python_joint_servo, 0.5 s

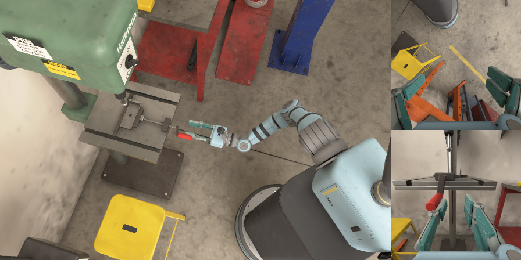R joints -30 32 87 -87 -52 -47, 291 -551 909, 71 -70 0, -70 -71 0, 37. L joints 102 0 12 0 -114 0, 551 211 1215, 0 0 -100, 0 100 0, 120. Torso joints 418. Camera 508 -101 2156, -17 -33 -93, -88 47 0
right.servo_j([-0.527, 0.557, 1.523, -1.519, -0.907, -0.822])
right.gripper.move(0.037)
left.servo_j([1.774, -0.001, 0.217, 0.000, -1.990, 0.002])
left.gripper.move(0.120)
torso.move(0.418)

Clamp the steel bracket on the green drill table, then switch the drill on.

right.servo_j([-0.618, 0.516, 1.610, -1.565, -0.969, -0.797])
right.gripper.move(0.038)
left.servo_j([1.770, -0.001, 0.228, 0.000, -1.998, 0.001])
